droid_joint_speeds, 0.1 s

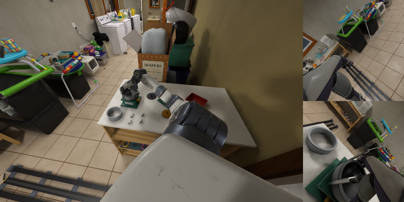R joints 21 46 4 77 60 -70 -44, 577 -515 102, 8 -14 -99, 89 46 0, 96, tips 15 -26 115, 21 115 119, 4 116 120, -12 114 117, -28 112 97. L joints 93 12 -67 83 55 -98 61, 625 -5 405, 0 0 -100, -100 0 0, 96, tips 15 12 123, 21 -106 124, 4 -106 125, -13 -107 122, -28 -104 102. Torso joints 787. Base. Head -58 46. Camera 92 -69 660, 37 -60 -72, -85 -52 0

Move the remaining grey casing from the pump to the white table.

[0.00, 0.00, 0.00, 0.00, 0.00, 0.00, 0.00, 0.00, 0.000, 0.011, 0.012, 0.000, 0.049, -0.019, 0.000, 0.000, 0.000, 0.000, -0.023, 0.019, 0.000, 0.000, 0.000, 0.00, 0.00, 0.00, 0.00, 0.00, 0.00, 0.00, 0.00, 0.000, 0.000, 0.000, 0.000, 0.000, 0.000, 0.000, 0.000, 0.000, 0.000, 0.000, 0.000, 0.000, 0.000, 0.000, 0.000, 0.000, 0.000, 0.00, 0.00, 0.00]
